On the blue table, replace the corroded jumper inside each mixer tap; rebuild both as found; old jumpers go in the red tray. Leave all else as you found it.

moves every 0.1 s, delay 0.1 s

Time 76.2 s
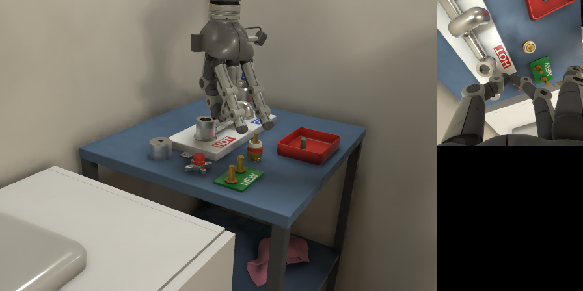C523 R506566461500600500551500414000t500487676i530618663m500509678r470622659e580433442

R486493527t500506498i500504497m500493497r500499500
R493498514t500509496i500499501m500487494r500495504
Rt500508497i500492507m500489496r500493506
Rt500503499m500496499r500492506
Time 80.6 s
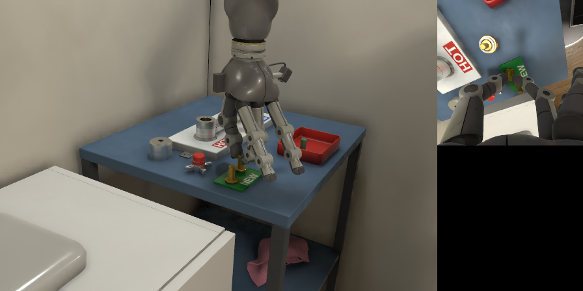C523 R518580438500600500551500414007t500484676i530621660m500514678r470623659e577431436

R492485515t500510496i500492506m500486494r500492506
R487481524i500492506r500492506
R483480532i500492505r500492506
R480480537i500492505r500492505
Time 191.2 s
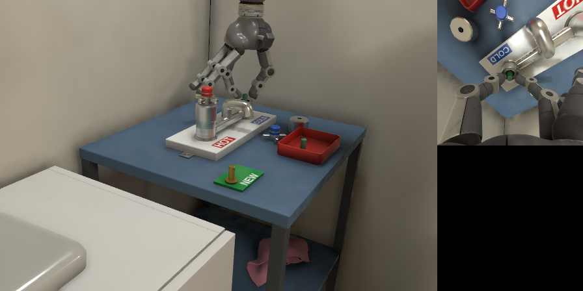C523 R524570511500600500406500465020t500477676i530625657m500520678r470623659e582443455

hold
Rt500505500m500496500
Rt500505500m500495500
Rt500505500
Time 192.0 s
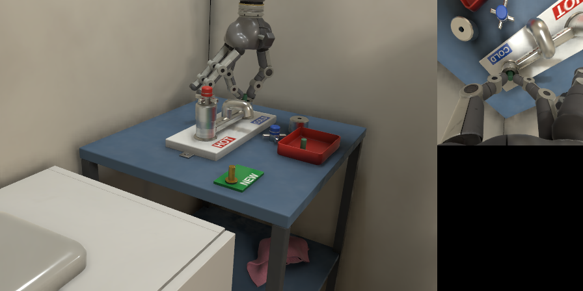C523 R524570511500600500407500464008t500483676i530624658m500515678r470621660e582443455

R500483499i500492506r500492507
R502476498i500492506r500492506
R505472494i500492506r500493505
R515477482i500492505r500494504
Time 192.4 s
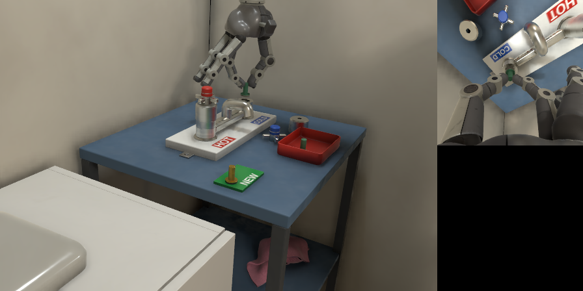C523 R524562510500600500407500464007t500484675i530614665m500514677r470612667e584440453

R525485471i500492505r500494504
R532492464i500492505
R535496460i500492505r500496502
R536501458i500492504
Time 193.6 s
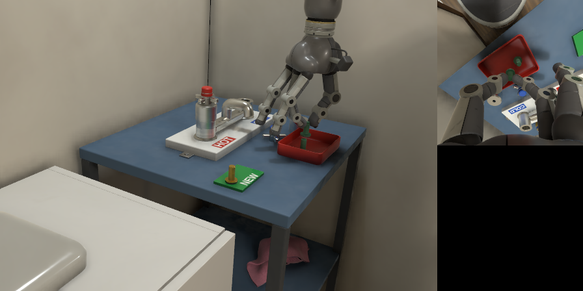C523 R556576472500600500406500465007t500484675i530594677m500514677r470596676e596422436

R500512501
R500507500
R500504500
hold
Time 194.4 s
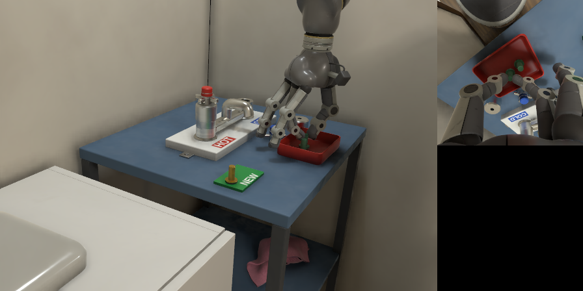C523 R555581472500600500407500464007t500484675i530594676m500514677r470594676e593426440

Rt500502499m500497499
Rt500499500m500501500
R500499500t500498500m500502500
R500496500t500496500m500503500
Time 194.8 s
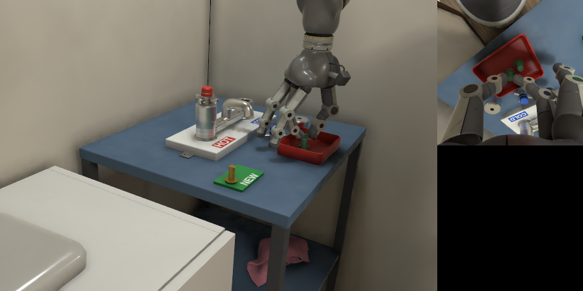C523 R555581472500600500407500464009t500483676i530594676m500516678r470594676e593426440

R500490500t500496500m500503500
R500483499t500496500i500506497r500506497
R497479495i500516491m500502500r500518491
R492477490500501500500t500498500i500517491r500520489
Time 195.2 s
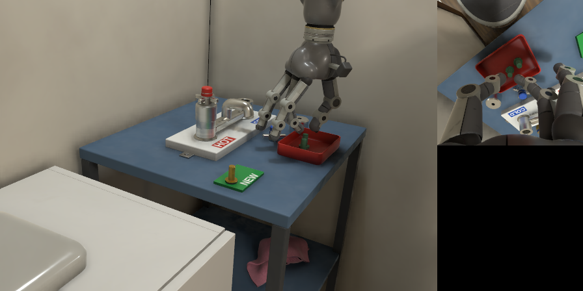C523 R555576472500600500407500464016t500479676i530597675m500519678r470597675e595423438

R482482480i500516490m500501500r500518488
R473489469500501499500i500514490r500512491
R467494462500501499500i500512491r500510492
R464497459500502500500i500509493m500501500r500507494
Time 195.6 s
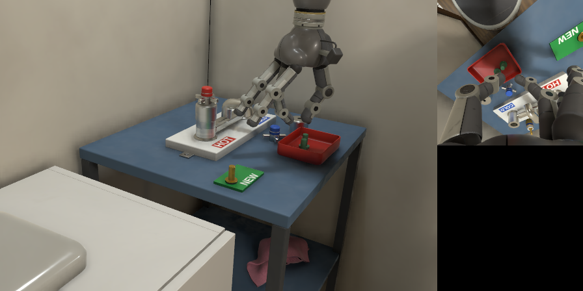C523 R546569462500600500406500466019t500478676i530617663m500520678r470619662e594419430

R464500458
R464502458499502500500
R465505458i500501499
R465506460500501501500
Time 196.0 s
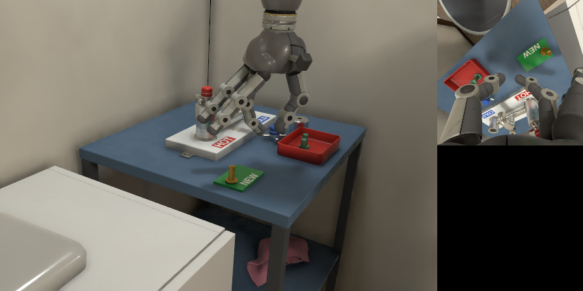C523 R531569446501600500405501468019t500478676i530624658m500520678r470624657e585420423

R470508464500501501500
R474509470
R482510479499501500500
R488509487
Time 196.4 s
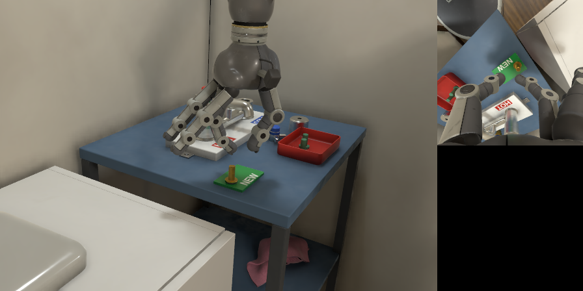C523 R516573429500600500405501470019t500478676i530624657m500520678r470624657e575424418

R494507493
R498505497500500501500
R500503499
hold
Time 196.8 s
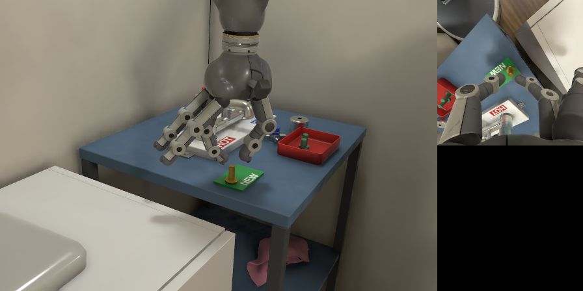C523 R514576427500600500404500471019t500478676i530624657m500520678r470624657e571426418

hold
R499503501
R498506501
R499509500
R500509500
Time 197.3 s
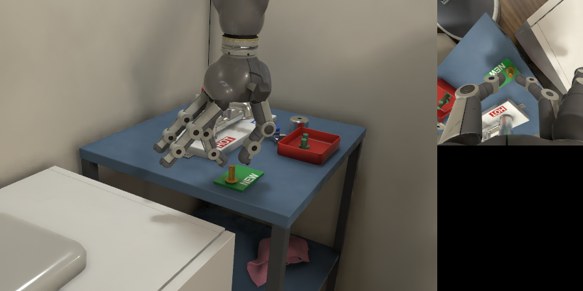C523 R513577427500600500404500471019t500478676i530624657m500520678r470624657e570427418

R501507500
R500505500
hold
hold
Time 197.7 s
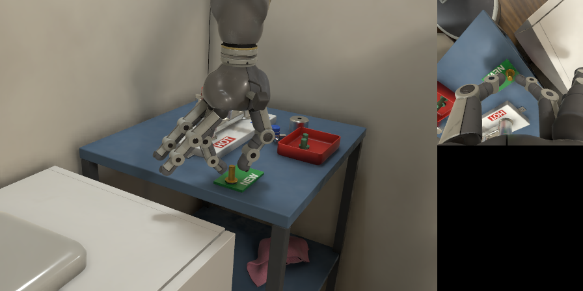C523 R513580427500600500404500471019t500478676i530624657m500520678r470624657e568429419

hold
R500500501t500504500m500497500
R499500501500499500500m500496500
Rt500504500
Rt500504500m500496500
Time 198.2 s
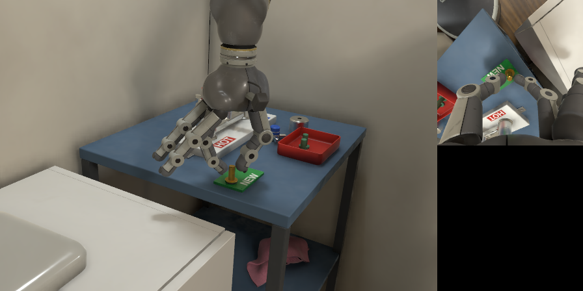C523 R513581427500600500405500470015t500480676i530624657m500518678r470624657e567429419

Rt500504500m500496500
R500499500t500504500m500496500
R500498500t500501499m500498499
R501496500500501500500t500504498i500496503m500493497r500496503
R501490502t500507496i500493506m500487494r500493506
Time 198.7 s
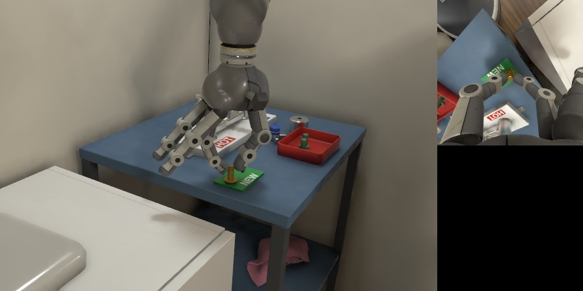C523 R513580427500600500405500470009t500483676i530624657m500516678r470624657e568429419

R501483505t500509496i500492506m500486494r500492506
R502475515i500492506m500487495r500492506
R502470527t500508497i500492506r500492506
R503469538i500492505r500492505
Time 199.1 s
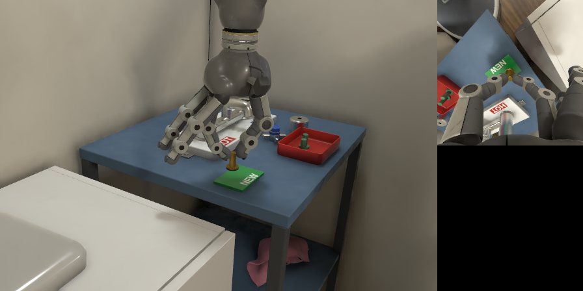C523 R513575429500600500404500471007t500484675i530617663m500514677r470617663e573425419

R504471545i500492505r500492505
R505475549i500492505r500492505
R505478550i500492505r500492505
R504481552i500492505r500492504
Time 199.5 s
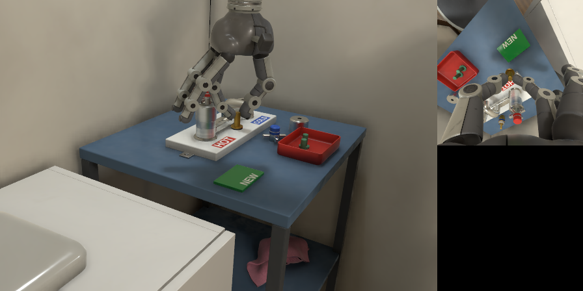C523 R516560449500600500404500471007t500484675i530607670m500514677r470607670e582422423

R505484553i500491504r500491504
R505488554501501500500
R505490554
R505493554
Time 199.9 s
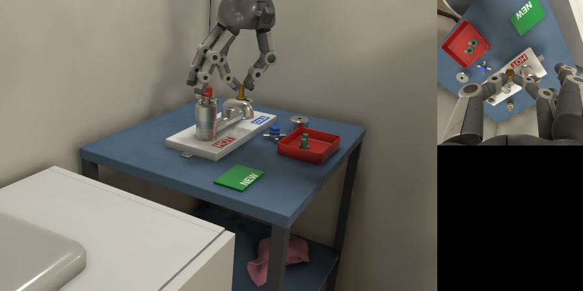C523 R519553472500600500404500471007t500484675i530596675m500514677r470597675e585423431

R505497554
R505504554
R505510552
R504518543
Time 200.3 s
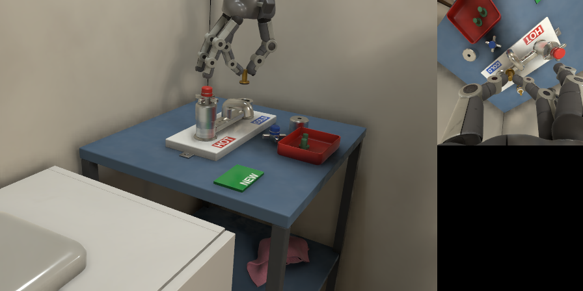C523 R522552496500600500404500471007t500484675i530595676m500514677r470596675e585430441

R503523532
R502522518
R501517508
R500512502
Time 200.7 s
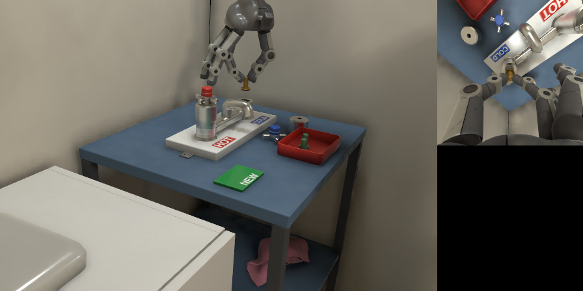C523 R524560510500600500404500471007t500484675i530595676m500514677r470596675e583439451

R500507500
hold
hold
hold
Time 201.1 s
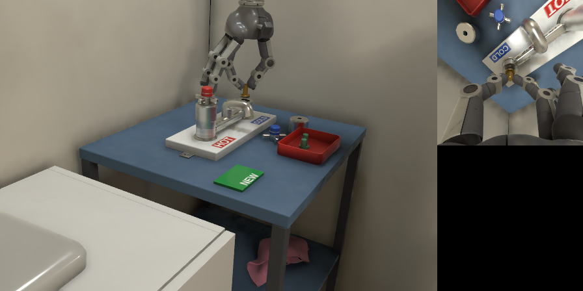C523 R524565511500600501404500471007t500484675i530595676m500514677r470596675e582441452

hold
R500502499
R500504499499501500500
R500508499
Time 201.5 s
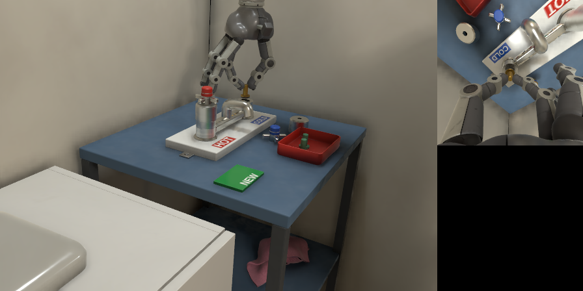C523 R524565511500600501404500471007t500484675i530595676m500514677r470596675e582440452

R500511500
R500510500
R500507500
R500505500
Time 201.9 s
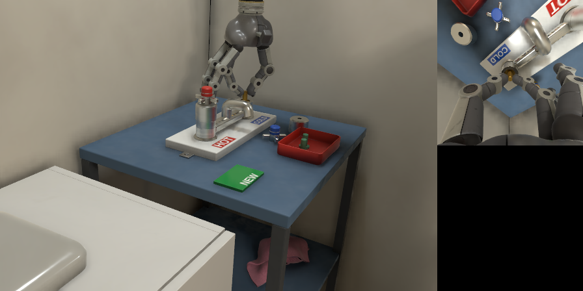C523 R524569511500600500404500472007t500484675i530595676m500514677r470596675e581443454

R500504500
hold
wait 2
Rt500504499m500493498
R500499500500499500500t500500499m500499500
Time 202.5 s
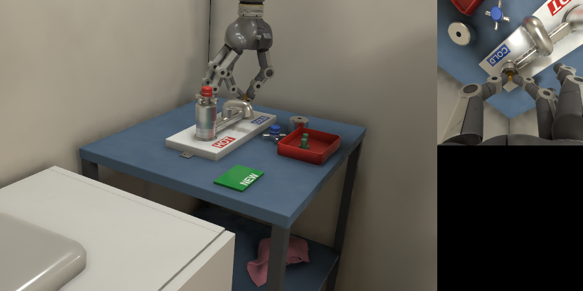C523 R524570511500600500404500472007t500484675i530595676m500514677r470596675e581443454

R500498500t500498500m500501500
R500496500500500500500t500500499
R500489500t500499500m500501499
R500483500t500498500i500502499m500502500r500502499
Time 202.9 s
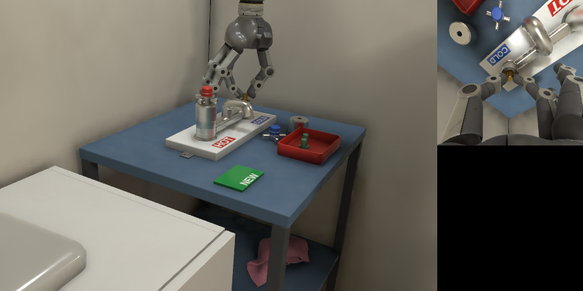C523 R524570511500600500404500471010t500482675i530595676m500516678r470596675e581443454

R495481501t500488501i500513493m500512501r500513493
R487484504500499500500t500486501i500520489m500514501r500516491
R473495509500496500500i500517490r500520488
R461505513500492500500t500493500i500516489m500506500
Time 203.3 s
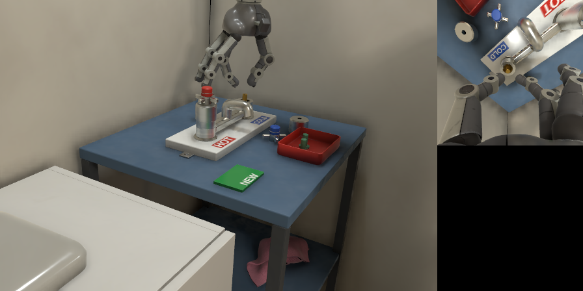C523 R522563511500600500404500471021t500477675i530602672m500522678r470602672e581441452

R458512514500491500500i500511492r500510493
R462514513501492500500i500508493r500508494
R472512509501495500500i500504497
R482510506500497500500i500501499
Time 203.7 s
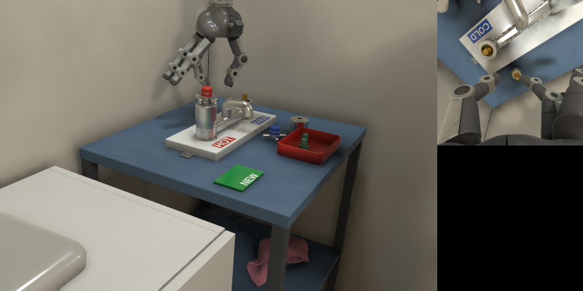C523 R505566518500600500408500460039t500468676i530624658m500530678r470621660e571456457

R490508504500498501500i500504496r500501499
R496506502i500503497
Ri500503497
R500500500
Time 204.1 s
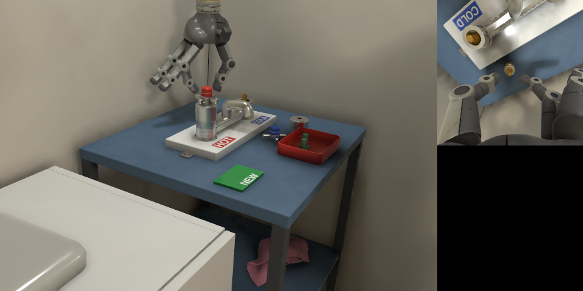C523 R499570520500600500410500457039t500468676i530623659m500530678r470624658e567463459

Ri500504496r500502498
hold
R500500500
hold
Rr500503497
R500502500
R501506501
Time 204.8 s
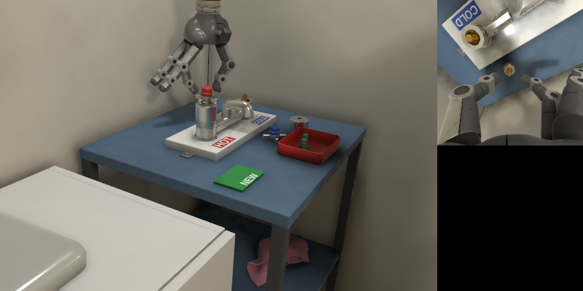C523 R499570520500600500410500457039t500468676i530622659m500530678r470623659e567463459

R501514501
R500521500
R500523499
R500520500
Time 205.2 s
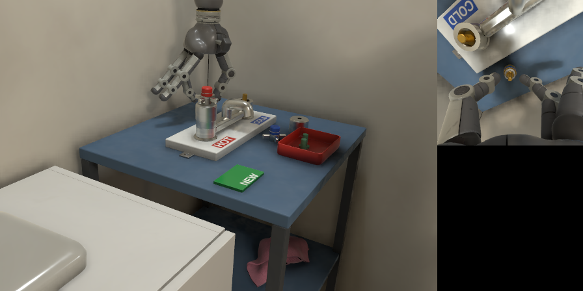C523 R499577520500600500410500457039t500468676i530622659m500530678r470622659e567466460

R500515500
R500510500
R500506500
R500504500
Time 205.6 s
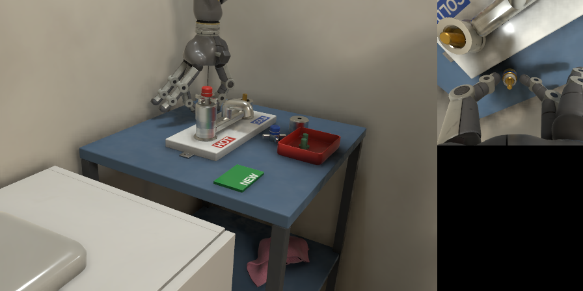C523 R499583520500600500410500457039t500468676i530622659m500530678r470622659e566470461

hold
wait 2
Rt500504500i500503498m500495500r500502498
R500500500500499500500t500505500
Rm500495500
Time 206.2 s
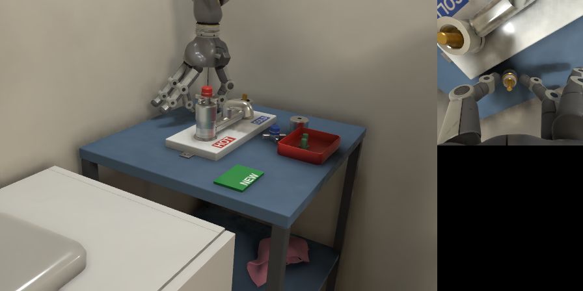C523 R499584520500600500410500457038t500468676i530623659m500529678r470622659e565470461

Rt500504500m500495500
Rt500505500m500495500
Rt500499500m500495500
R500499500t500503499i500499501m500495498
R501497500500501500500t500506498i500494505m500489496r500499500
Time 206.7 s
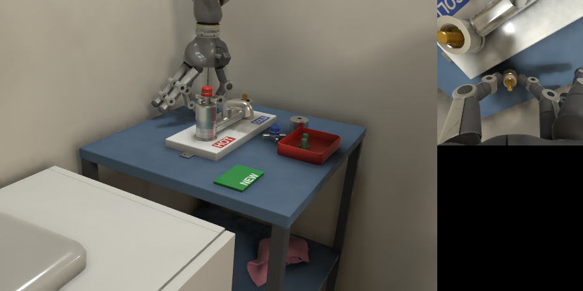C523 R499584520500600500410500456028t500473676i530625657m500524679r470621660e565470461

R502491499t500511496i500493506m500486494r500495504
R505483498501502500500t500510497i500492506r500493506
R513475495500504500500t500511497i500492506m500486495r500494504
R521468493500506500500t500510497i500492506r500495503
